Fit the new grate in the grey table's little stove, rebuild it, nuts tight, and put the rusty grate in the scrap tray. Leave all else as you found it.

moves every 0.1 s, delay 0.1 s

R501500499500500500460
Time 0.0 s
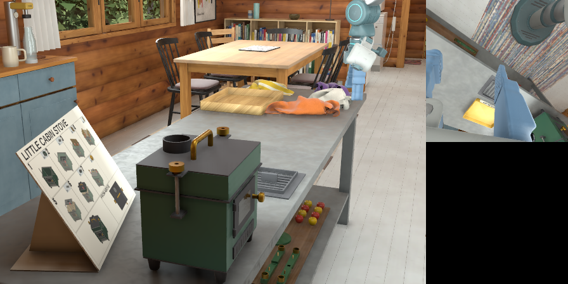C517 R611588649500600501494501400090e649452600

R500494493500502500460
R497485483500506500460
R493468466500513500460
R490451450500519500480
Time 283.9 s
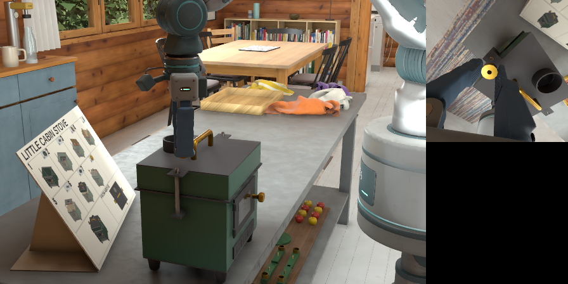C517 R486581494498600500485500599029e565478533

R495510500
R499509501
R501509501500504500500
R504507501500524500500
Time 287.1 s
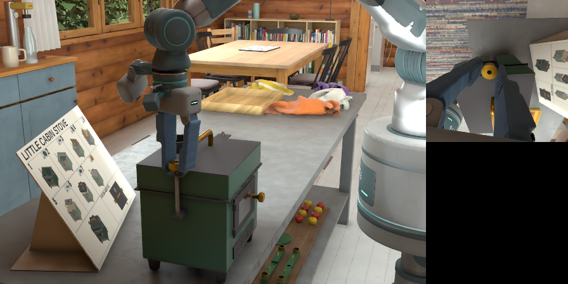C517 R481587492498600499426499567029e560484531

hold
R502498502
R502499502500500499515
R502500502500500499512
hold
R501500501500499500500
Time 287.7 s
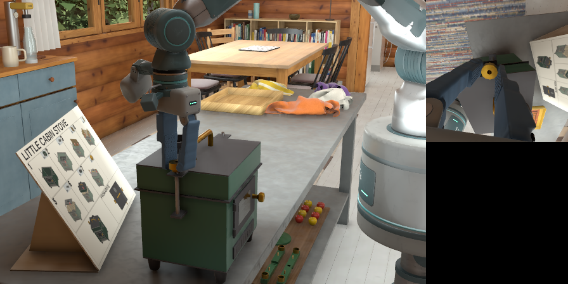C517 R481587492499600500428499570032e560484531

R500500500500498500500
R499501501500496500500
R498501502500489500500
R497501500500471500500
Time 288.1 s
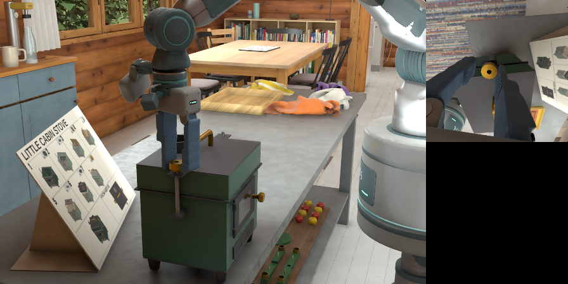C517 R480587492499600500426499568041e560484531

R497500495500452500500
R498500491500441500500
R500500491500439501500
R502500491500439501500
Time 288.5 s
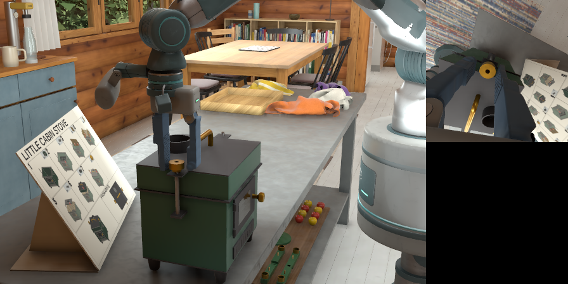C517 R479587490499600500401499517041e558486530

R504500492500439500500
R507500493500439500500
R508500494499439500500
R509499496499440500500
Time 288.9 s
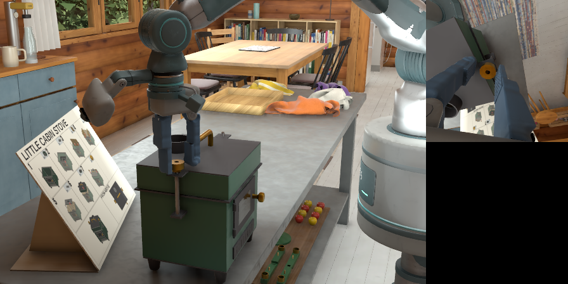C517 R480587487499600501423500436041e559487527

R510500498500440500500
R511501499500439500500
R511500501500439500500
R511500503500439500500
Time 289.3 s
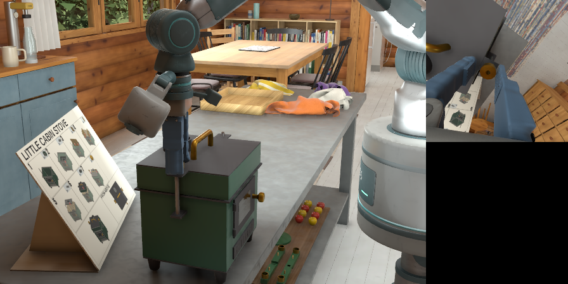C517 R483587485499600500497500400041e561485527

R510500506500440500500
R509500507500440500500
R507500509500440500500
R506500510501439499500
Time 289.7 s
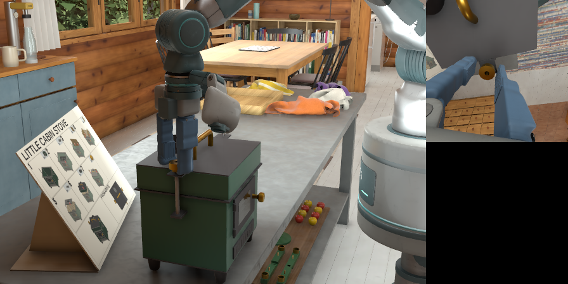C517 R487587486498600500573501432041e563482528

R503501511501439500500
R501500510501439500500
R500500511500440500500
R498499510501440500500
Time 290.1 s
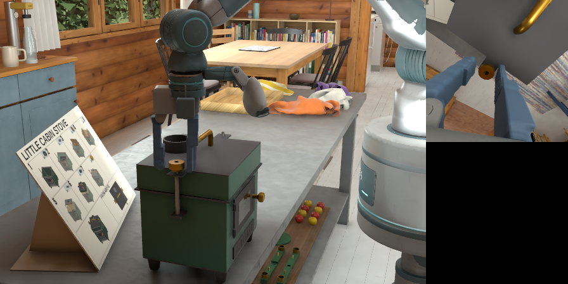C517 R488587490498600500599502511041e564480530

R495500510501439500500
R494500507501439500500
R493501506500439500500
R492500504500440501500
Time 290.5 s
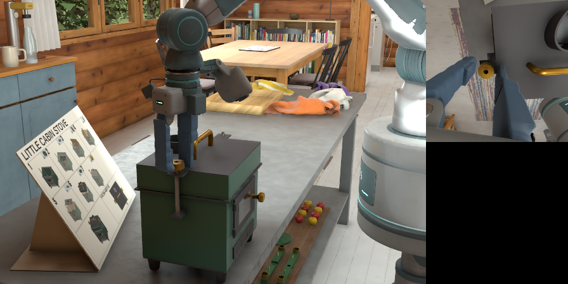C517 R486587493499600500557501582041e563480532

R492500502500443501500
R495500499500463501500
R500501497500485500460
hold
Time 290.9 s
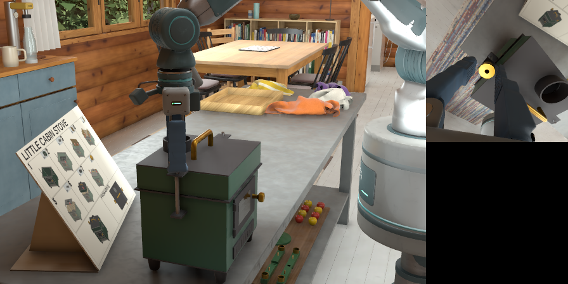C517 R483587494499600499487500599041e561482532

hold
hold
R501500502500504501500
R503500501500524501500
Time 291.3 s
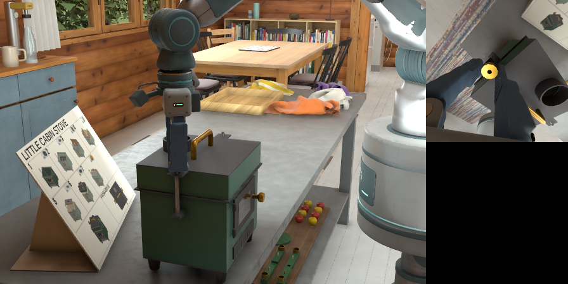C517 R483587493499600500485500599029e561482531

R506500501500547500500
R507500500499560500500
R507500499499562500500
R506500498499562500500
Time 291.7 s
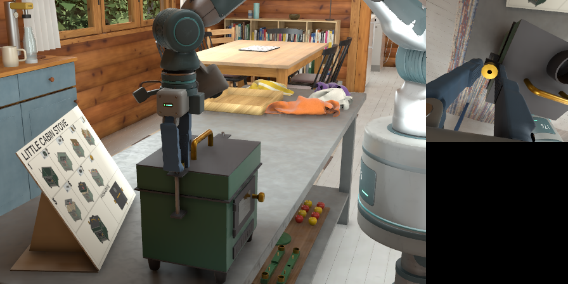C517 R485587492498600500537500593029e562481531

R505500497499563500500
R504500496499563500500
R503500496499562500500
R501500496499562500500
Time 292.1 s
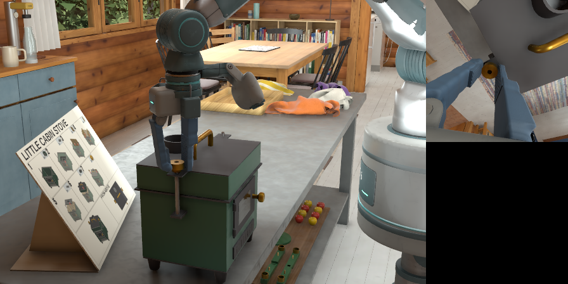C517 R487587490499600501595501532029e563481530

R500500496499563500500
R499500497499563501500
R498500498499563501500
R497500499499563501500
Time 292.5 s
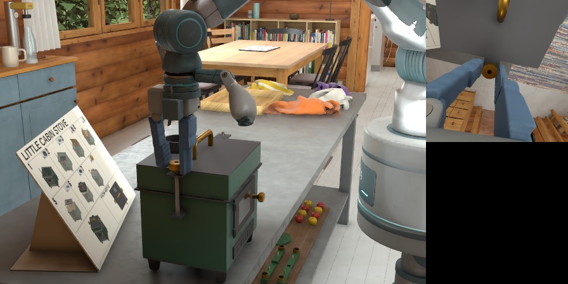C517 R486587487499600501586501449028e563482528

R496500500499563500500
R496500501500562500500
R496500503500562500500
R496500504500563500500
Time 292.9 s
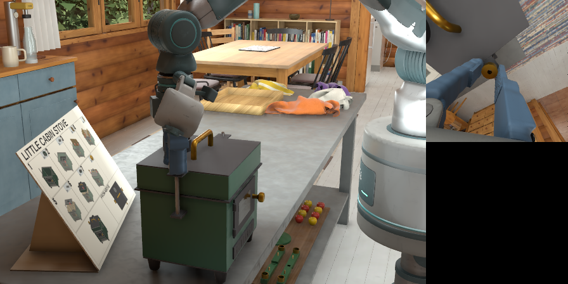C517 R483587486499600500517500402028e561484528

R496500505500563500500
R497500506500563500500
R498500507500562500500
R499500508500562500500
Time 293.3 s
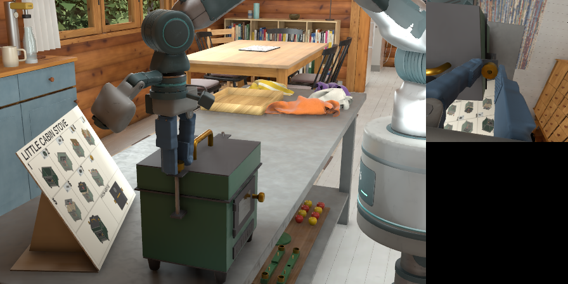C517 R481587487499600500436499423028e559486528

R501500508500562500500
R502500509500563500500
R503500508500563500500
R505500508501562500500
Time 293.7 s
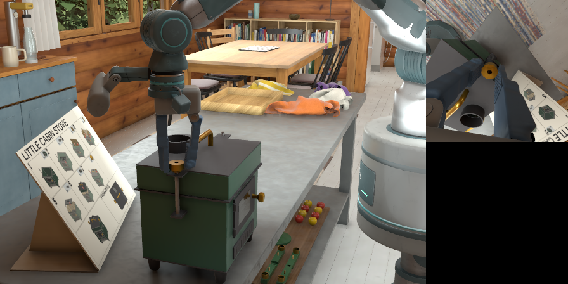C517 R480587490499600499400499499028e559485530

R505500507501558499500
R505500505500538499500
R503500502500516499500
hold
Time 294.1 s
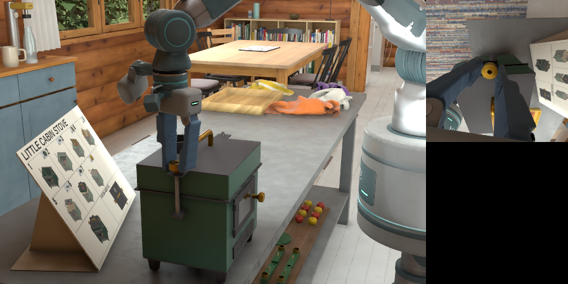C517 R481588492498600499426499567028e560484531

hold
R502500501500500500515
R502500501500500500512
hold
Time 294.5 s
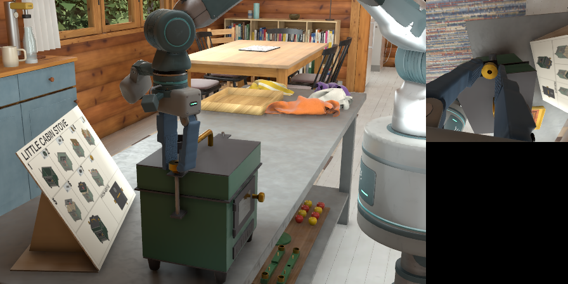C517 R481588492499600500427499569029e560484531

hold
R501500501
R499500502500496500500
R497500502500489500500
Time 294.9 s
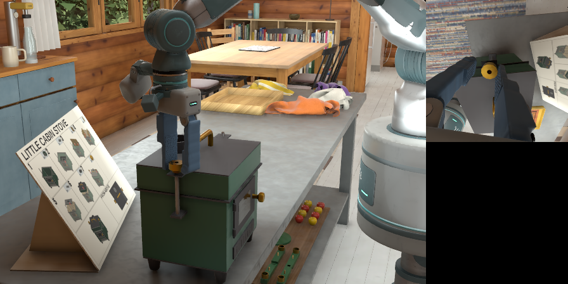C517 R481587492499600500427499569041e560484531

R496500499500470500500
R497500495500452500500
R498500492500442500500
R500501492500440500500
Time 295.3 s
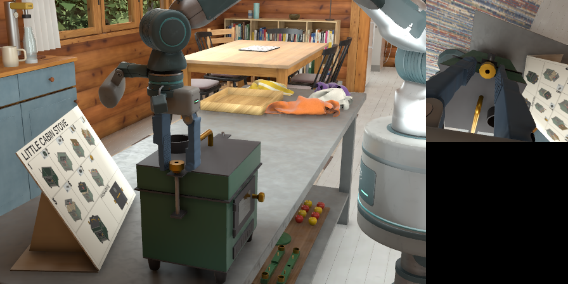C517 R479587491499600500404499527041e559486530

R502500492499439500500
R505500492499439501500
R507499492499439501500
R508500493500439500500
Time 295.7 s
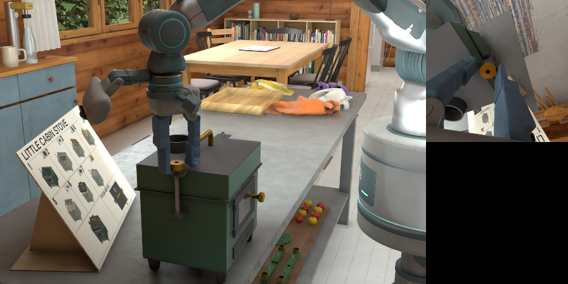C517 R480587487499600500416499445041e559487528

R509500496500439500500
R510501498500439500500
R511500500500440500500
R511500501500440500500
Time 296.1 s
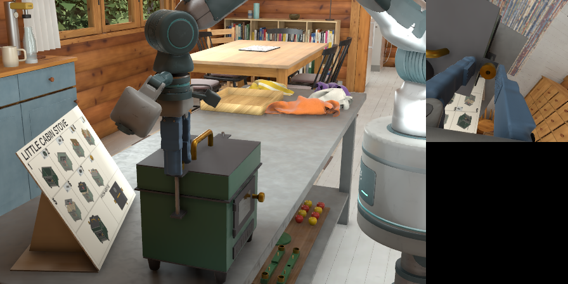C517 R483587485499600500487500401041e560486527

R510500503500440500500
R510500505500439500500
R509500507500439500500
R508500509500439500500
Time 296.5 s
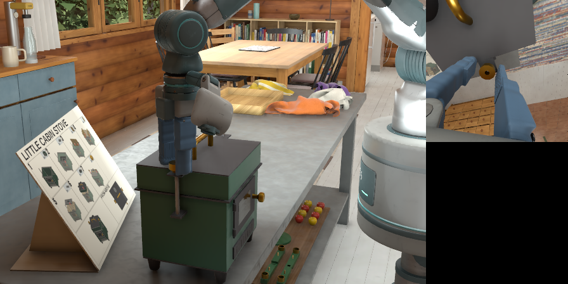C517 R487588486498600500566501425041e563483528

R506500510501440499500
R503500511501440500500
R501500511501439500500
R500500511500439500500
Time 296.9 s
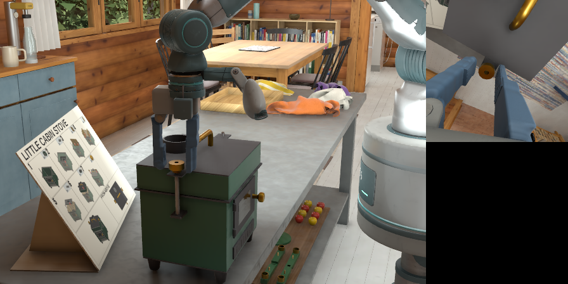C517 R488587489498600500600502500041e564480529

R498500510501439500500
R496500509501440500500
R494500507501440500500
R492500506500439500500
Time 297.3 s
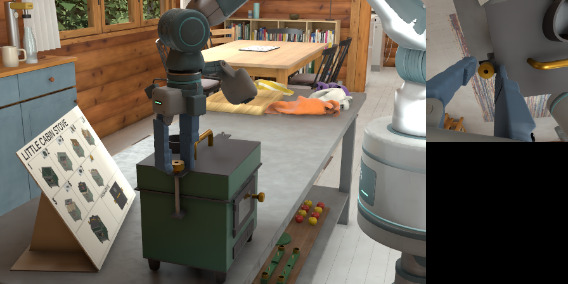C517 R487587493499600500566501575041e564480531

R491501504500439501500
R492501503500443501500
R496500499501463501500
R500500497500485500460
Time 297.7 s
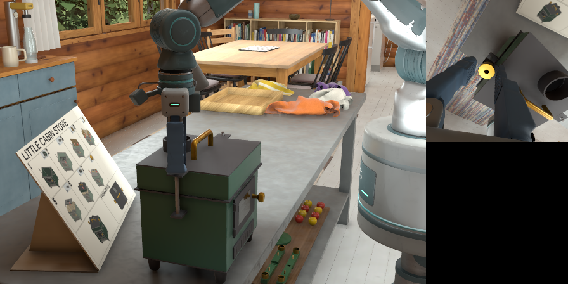C517 R483587494499600499490500600041e561482532

hold
hold
R501500501500501501500
hold
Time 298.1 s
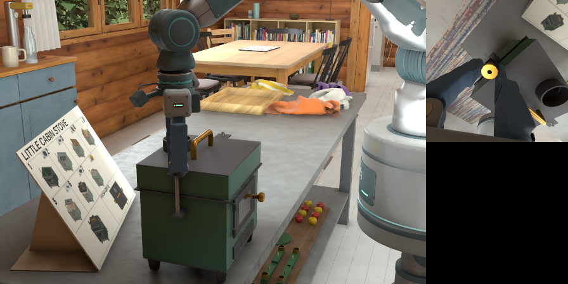C517 R483588493499600500485500599028e561482531

hold
R501500502500504500500
R504500502500524500500
R506500501500546500500
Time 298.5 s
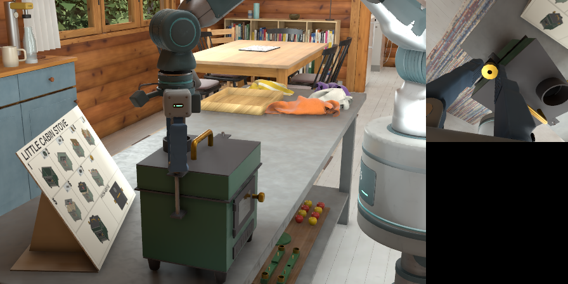C517 R483588493499600500489500599028e561482531

R508500500499560500500
R508500499499562500500
R507500498499562499500
R507500497499562499500
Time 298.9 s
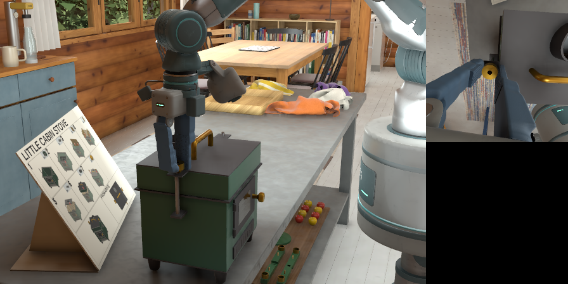C517 R486588492498600500564501577027e563481531

R505500496499562500500
R504499496499562500500
R502499495499563500500
R501499496499563500500
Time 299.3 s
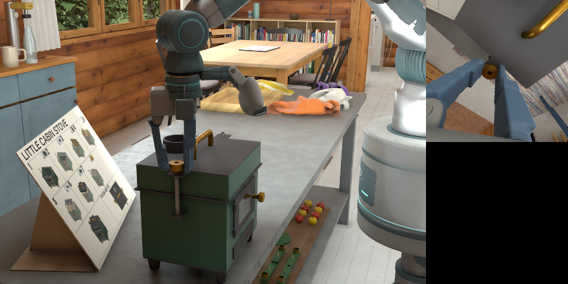C517 R487588489499600501600501501027e563481529

R500499496499563500500
R498499497499562500500
R497500498499562501500
R496500499499562501500
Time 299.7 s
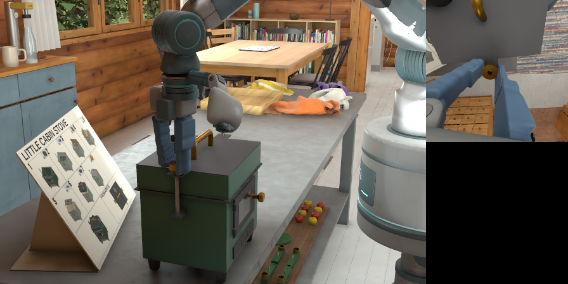C517 R485588487500600501566501425027e562483528

R496500500499563501500
R495500501499563500500
R495500503499563500500
R496500504499562501500
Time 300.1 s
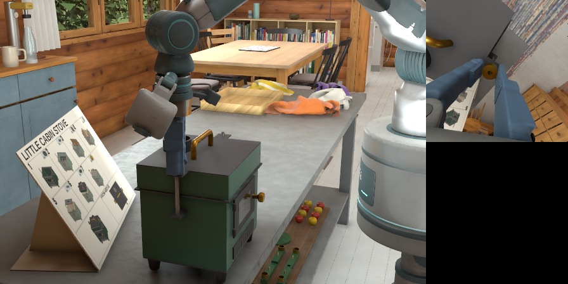C517 R483588486500600500485500401027e561485527

R496500506500562501500
R497500507500562501500
R498500508500563500500
R499500509500563500500
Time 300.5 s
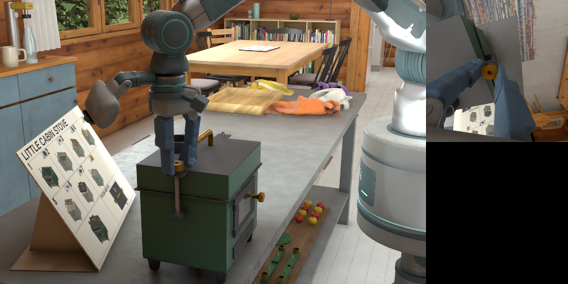C517 R480588488499600500415499447027e559486528

R501500509500562500500
R502500509500562500500
R504500509500562500500
R505500508500558500500
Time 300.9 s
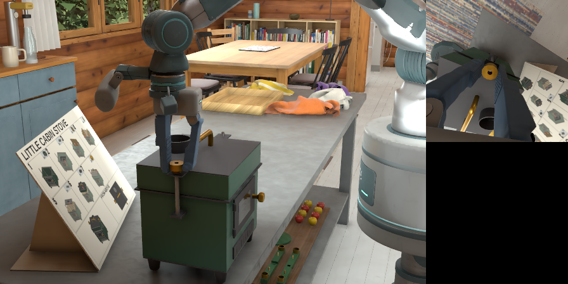C517 R480588490499600499405499531027e559485530

R504500506500538499500
R503499503500516499500
hold
hold
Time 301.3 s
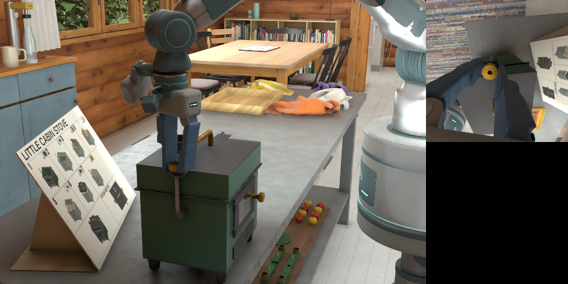C517 R481588492498600499427499569027e560484531

R502499502500500500515
R502499502500500500514
hold
R501500501
hold
